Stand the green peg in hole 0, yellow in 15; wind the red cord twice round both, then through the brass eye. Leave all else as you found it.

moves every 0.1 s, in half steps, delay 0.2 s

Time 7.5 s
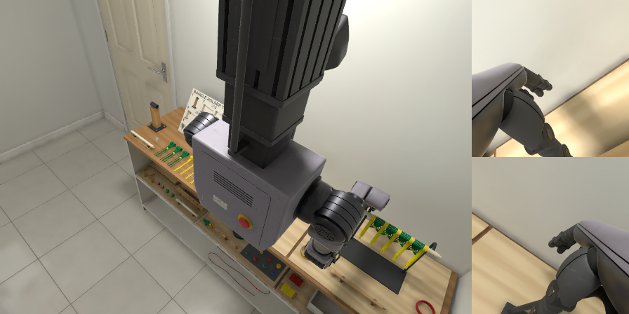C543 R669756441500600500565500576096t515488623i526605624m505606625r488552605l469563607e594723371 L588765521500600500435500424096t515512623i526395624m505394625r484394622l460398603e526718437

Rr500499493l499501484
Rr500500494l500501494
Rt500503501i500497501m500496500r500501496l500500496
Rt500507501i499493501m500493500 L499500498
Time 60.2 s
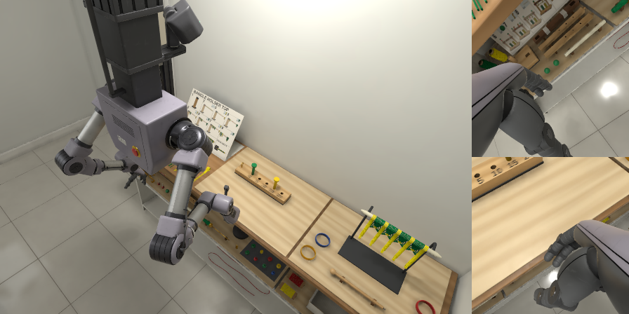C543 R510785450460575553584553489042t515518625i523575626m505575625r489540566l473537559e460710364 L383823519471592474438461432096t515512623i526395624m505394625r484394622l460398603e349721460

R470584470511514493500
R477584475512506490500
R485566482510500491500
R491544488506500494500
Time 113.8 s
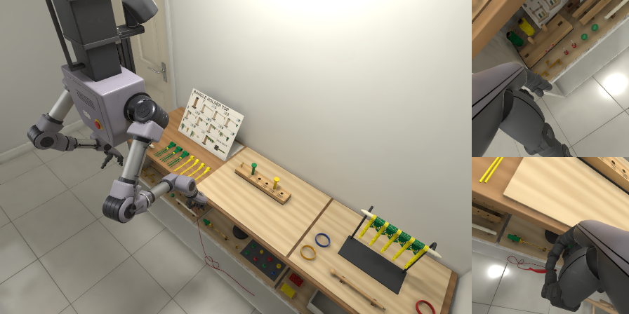C543 R473799465474595483578531554000t516539608i521553609m505544565r488542557l472540552e418716402 L340821552471592474437461433096t515512623i526395624m505394625r484394622l460398603e306719494

hold
hold
hold
hold
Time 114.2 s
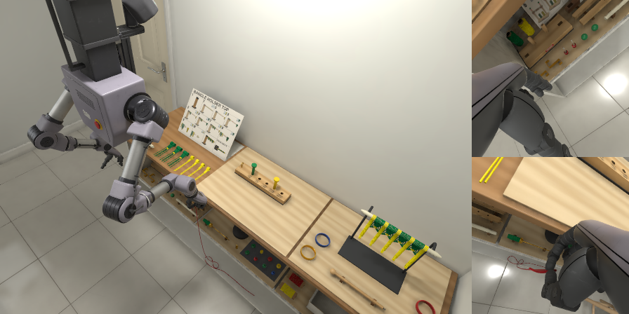C543 R473799465474595483578531554000t516539608i521553609m505544565r488542557l472540552e418716402 L340821552471592474437461433096t515512623i526395624m505394625r484394622l460398603e306719494

hold
hold
R506486506501508490500
R516472514505518480500
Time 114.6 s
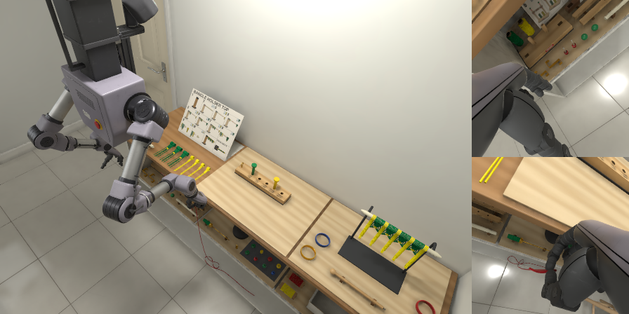C543 R473799465474595483578531554000t516539608i521553609m505544565r488542557l472540552e418716402 L340821552471592474437461433096t515512623i526395624m505394625r484394622l460398603e306719493

R524458523510526472500
R532448528512530466500
R545430535515534458500
R554418540514536454500
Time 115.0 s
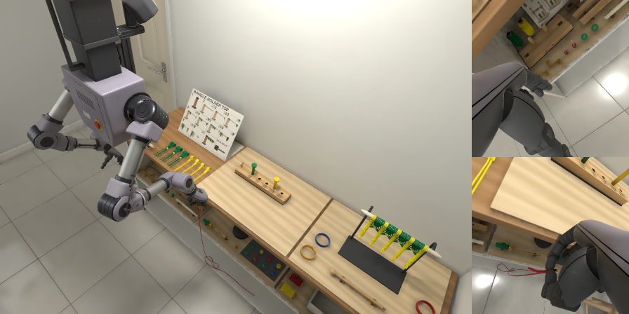C543 R477792469487599490589516544000t516539608i521553609m505544565r488542557l472540552e408717406 L340821552471592474437461433096t515512623i526395624m505394625r484394622l460398603e306719493

R560412540515536450500
R561414538515536452500
R564410535517538453500
R564412535518538455500
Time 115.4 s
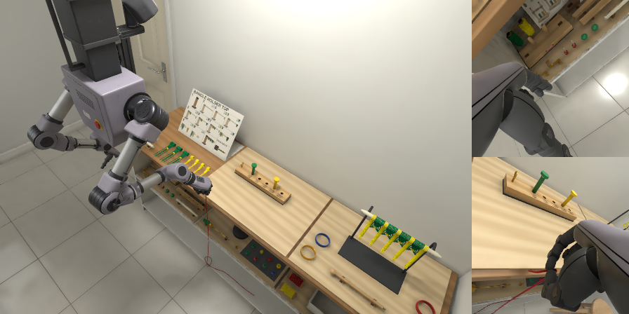C543 R489776477518598500596482520000t516539608i521553609m505544565r488542557l472540552e398722418 L340821552471592474437461432096t515512623i526395624m505394625r484394622l460398603e306719493

R563410533520538454500
R563408533524538455500
R559408531526536456500i500497498
R560406529528536457500t501504498
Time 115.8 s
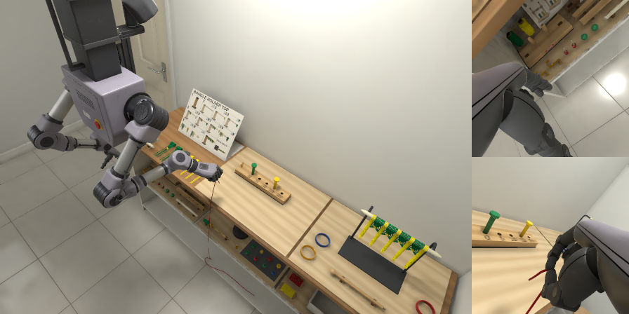C543 R503757484548588503588453490000t516539608i521553609m505544565r488542557l472540552e399732431 L340821552471592474437461432096t515512623i526395624m505394625r484394622l460398603e306719493

R553404529528536457500
R551402529529536455500
R545402529527534454500
R541398529525536454500
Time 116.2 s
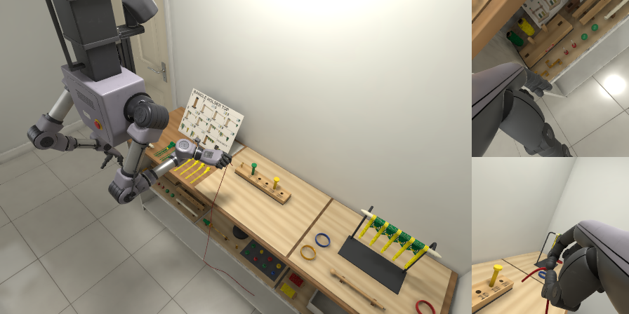C543 R515737490573568503564434459000t516539608i521553609m505544565r488542557l472540552e410742446 L340821552471592474437461432096t515512623i526395624m505394625r484394622l460398603e306719493

R534396529522536455500
R527398531522536457500
R524394529522538461500
R521390531523540464500
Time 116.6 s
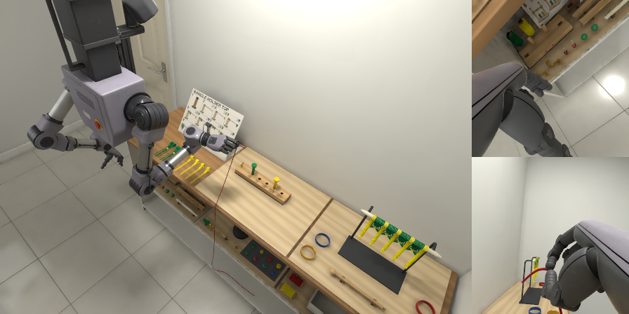C543 R524715496590542492527429435000t516540608i521553609m505544565r488542557l472540552e426749465 L340821552471592474437461432096t515512623i526395624m505394625r484394622l460398603e306719493

R515390531524540468500
R511390529522538474500
R509388529522532485500
R508386526525526494500
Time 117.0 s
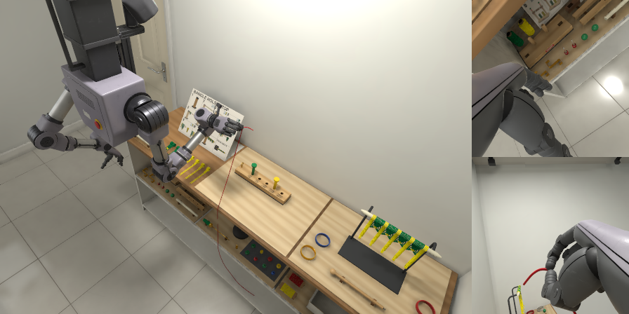C543 R527691501593522471490439422000t516540608i521553609m505544565r488542557l472540552e447746489 L340821552471592474437461432096t515512623i526395624m505394625r484394622l460398603e306719493

R507386524530516504500
R505384521536502513500
R504382518541480516500
R503380516545460518500
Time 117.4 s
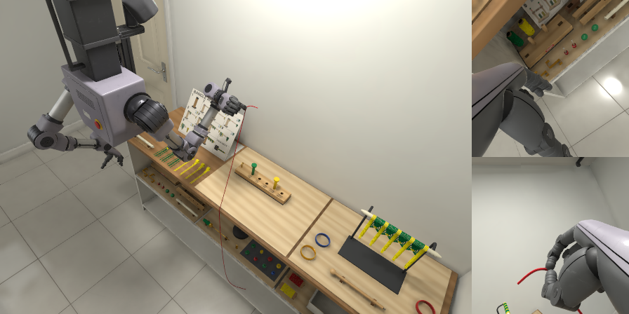C543 R529668506588527460475455414000t516540608i521553609m505544565r488542557l472540552e465731514 L340821552471592474437461432096t515512623i526395624m505394625r484394622l460398603e306719493

R504382512545436510500
R506386506541422497500
R506388506530416481500
R508388507518420466500
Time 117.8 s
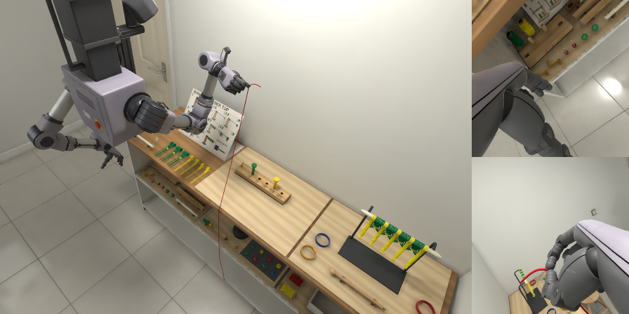C543 R530644511590543502510484402000t516540608i521553609m505544565r488542557l472540552e472705535 L340821553471592474437461432096t515512623i526395624m505394625r484394622l460398603e306719494

R508384507505430455500
R508382507498446453500
R506384508494460458500
R506386508496470463500
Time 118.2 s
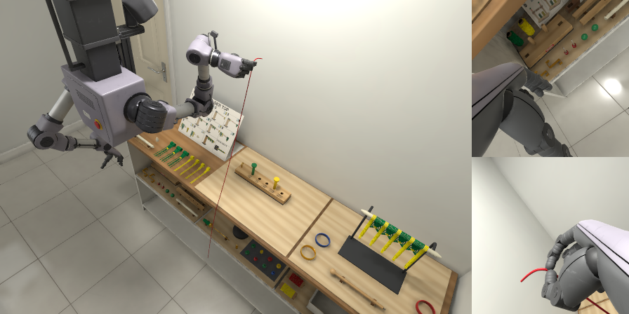C543 R531620514583520553556485418000t516540608i521553609m505544565r488542557l472540552e483688537 L340821552471592474437461433096t515512623i526395624m505394625r484394622l460398603e306719494

R506384508500476468500
R506384508504480476500
R504384508507484481500
R504384506510484484500
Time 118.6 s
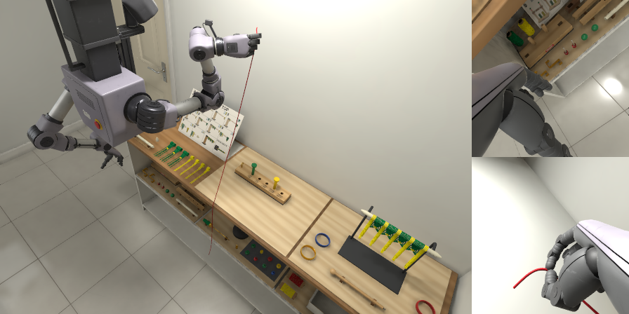C543 R532595517573502569566469431000t516540608i521553609m505544565r488542557l472540552e493673533 L340821552471592474437461432096t515512623i526395624m505394625r484394622l460398603e306719494

R504386506512484489500
R506386506513484494500
R506384508512486496500
R507384509513488498500
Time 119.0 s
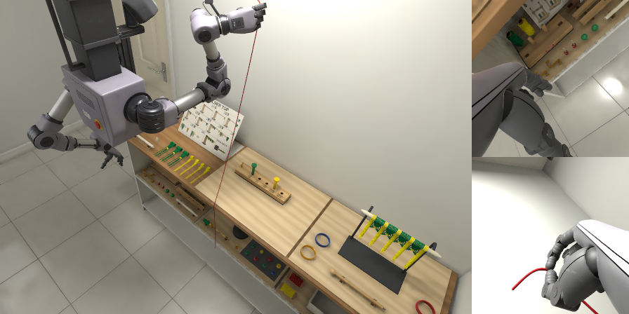C543 R532571518564492576571467437000t516540608i521553609m505544565r488542557l472540552e497654530 L340821552471592474437461433096t515512623i526395624m505394625r484394622l460398603e306719494

R509384512513488498500
R511388512511488498500
R513386517511486498500
R516388520511486500500
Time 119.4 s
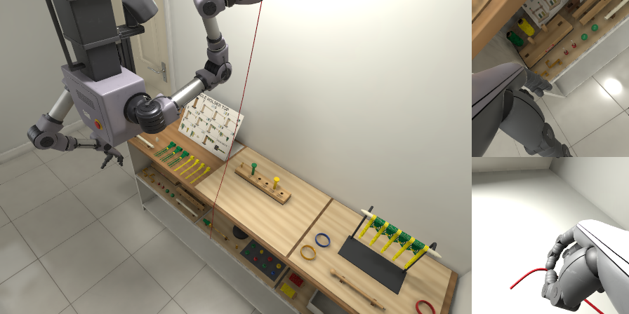C543 R534546520557484581576471441000t516540608i521553609m505544565r488542557l472540552e495635525 L340821552471592474437461433096t515512623i526395624m505394625r484394622l460398603e306719494

R522388527511486498500
R527390531512486496500
R535394538513484494500
R539398541514482490500
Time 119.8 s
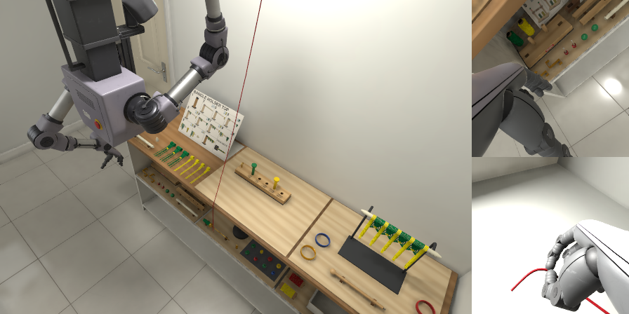C543 R537523525548478585581474448000t516540608i521553609m505544565r488542557l472540552e490617518 L340821552471592474437461433096t515512623i526395624m505394625r484394622l460398603e306719494

R540416542516480491500
R537436540518480491500
R530456534517482493500
R525470526515486495500
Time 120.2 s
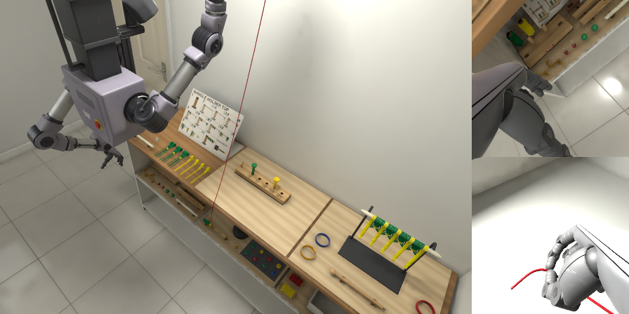C543 R543503533535468588586474457000t516540608i521553609m505544565r488542557l472540552e484603509 L340821552471592474437461433096t515512623i526395624m505394625r484394622l460398603e306719494

R514484514
R508496507
hold
hold
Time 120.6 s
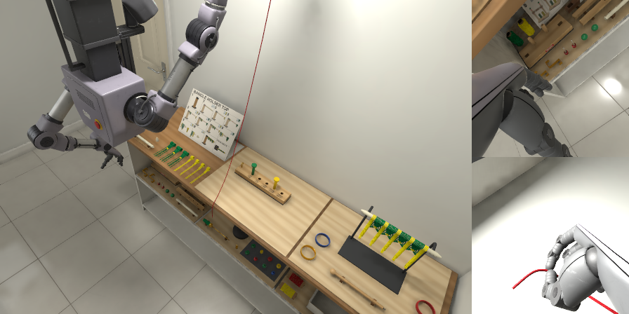C543 R546497537527460588589474462000t516540608i521553609m505544565r488542557l472540552e481599505 L340821552471592474437461433096t515512623i526395624m505394625r484394622l460398603e306719494

hold
hold
hold
hold
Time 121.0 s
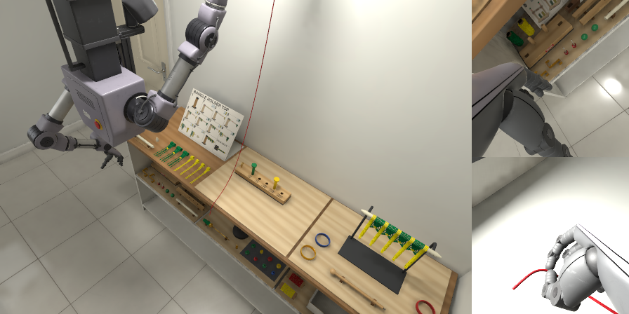C543 R547497537527460588589475461000t516540608i521553609m505544565r488542557l472540552e482599505 L340821552471592474437461433096t515512623i526395624m505394625r484394622l460398603e306719493

hold
hold
hold
hold
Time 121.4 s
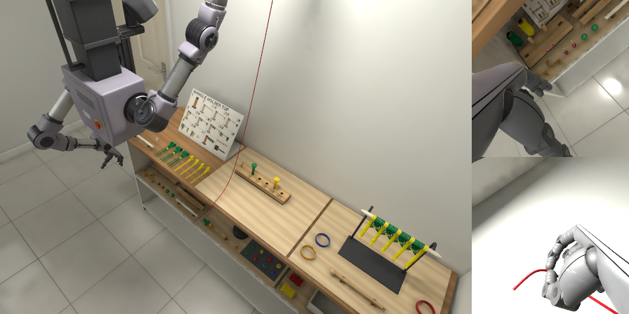C543 R547497537527460588589475461000t516540608i521553609m505544565r488542557l472540552e482599505 L340821552471592474437461433096t515512623i526395624m505394625r484394622l460398603e306719493

hold
hold
hold
hold
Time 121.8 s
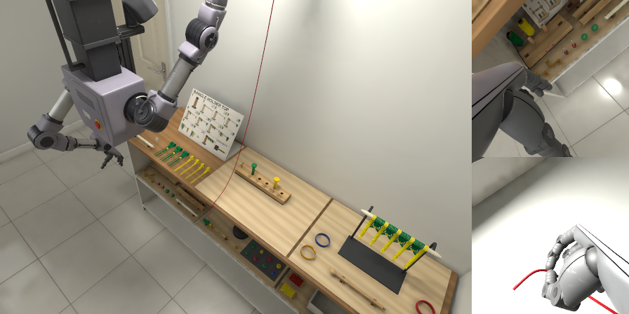C543 R547497538527460588589475461000t516540608i521553609m505544565r488542557l472540552e482599505 L340821552471592474437461433096t515512623i526395624m505394625r484394622l460398603e306719493

hold
hold
hold
hold
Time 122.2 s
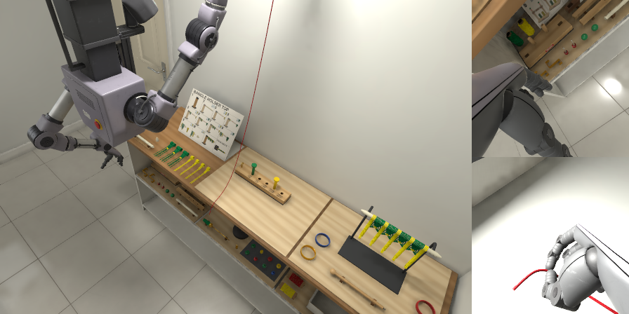C543 R547497538527460588589475461000t516540608i521553609m505544565r488542557l472540552e482599505 L340821552471592474437461433096t515512623i526395624m505394625r484394622l460398603e306719493

R506508506497500501500
R514516515496500501500
R520530522493502502500
R521540524488502504500
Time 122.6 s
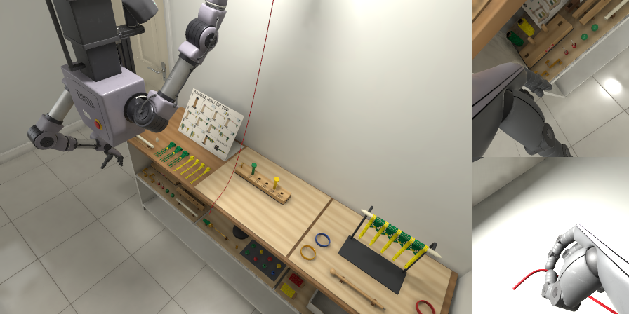C543 R547498538527461588589475462000t516540608i521553609m505544565r488542557l472540552e482599505 L340821552471592474437461433096t515512623i526395624m505394625r484394622l460398603e306719494

R521558524483504507500
R520570522478508509500
R517582519476510508500
R509584510476510508500
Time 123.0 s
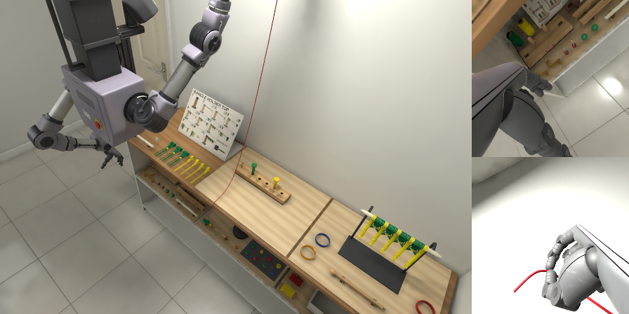C543 R552508543530471591589474462000t516540608i521553609m505544565r488542557l472540552e487607511 L340821552471592474437461433096t515512623i526395624m505394625r484394622l460398603e306719493

R505584504476508507500
R502584501477508505500
R503584499479508505500
R503584497481506506500
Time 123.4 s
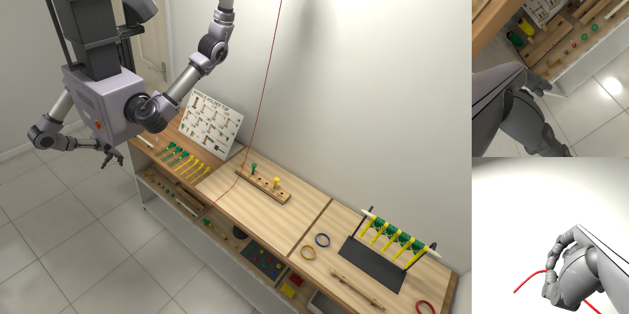C543 R554526545538488592587472460000t516540608i521553609m505544565r488542557l472540552e493620518 L340821552471592474437461433096t515512623i526395624m505394625r484394622l460398603e306719493

R507584492483506505500
R510586489486508504500
R514582484488510504500
R519580477490512505500
